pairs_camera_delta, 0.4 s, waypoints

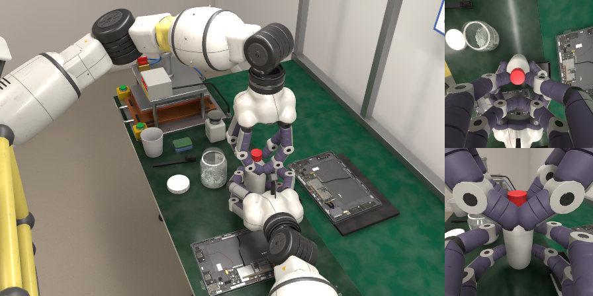R 96 90 1299, -17 -41 90, 98 -12 13, 51, tips 30 -39 234, 29 37 233, -29 38 233, -29 -38 233. L 102 32 1216, 0 75 66, 99 -11 13, 24, tips 30 22 234, 29 -28 233, -29 -10 233, -29 9 234. Camera 998, 0 -75 -66

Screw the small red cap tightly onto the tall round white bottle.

R: position x=+0 y=+0 z=+0 rotation rx=+0.0 ry=-0.1 rz=+0.1 grip=-15 thumb thumb_x=+0 thumb_y=+26 thumb_z=-9 index index_x=+0 index_y=-40 index_z=-15 middle middle_x=+0 middle_y=-40 middle_z=-16 ring ring_x=+0 ring_y=+41 ring_z=-16 | L: position x=-3 y=+0 z=-1 rotation rx=+0.0 ry=+4.1 rz=+3.6 grip=-15 thumb thumb_x=+0 thumb_y=-29 thumb_z=-13 index index_x=+0 index_y=+40 index_z=-18 middle middle_x=+0 middle_y=+39 middle_z=-22 ring ring_x=+0 ring_y=-40 ring_z=-23
